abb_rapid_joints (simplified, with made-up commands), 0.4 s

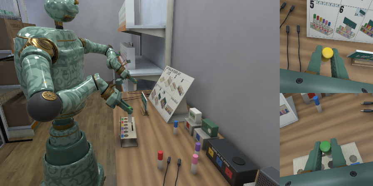R joints 52 58 -75 140 40 -99 -69, 442 -211 153, 74 1 -67, 1 -100 0, 19. L joints 78 62 -100 139 44 -95 -57, 455 248 166, 74 7 -67, 9 -100 0, 19. Torso joints 330. Base. Camera 491 -956 506, 0 94 -33, 100 0 -1
T_ROB_R: MoveAbsJ [52.2,57.7,-75.1,139.8,40.1,-98.8,-69.1], v10, fine, tool0;
T_ROB_R: g_MoveTo 18.7;
T_ROB_L: MoveAbsJ [78.4,62.4,-99.7,138.9,44.0,-95.3,-57.1], v10, fine, tool0;
T_ROB_L: g_MoveTo 18.6;
Set_torso [329.8];
Set_base [0.0,0.0,0.0];

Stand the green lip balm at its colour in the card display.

T_ROB_R: MoveAbsJ [48.8,40.9,-78.3,138.6,40.1,-114.9,-63.0], v300, fine, tool0;
T_ROB_R: g_MoveTo 14.9;
T_ROB_L: MoveAbsJ [78.4,62.4,-99.7,138.9,43.9,-95.3,-57.1], v10, fine, tool0;
T_ROB_L: g_MoveTo 15.0;
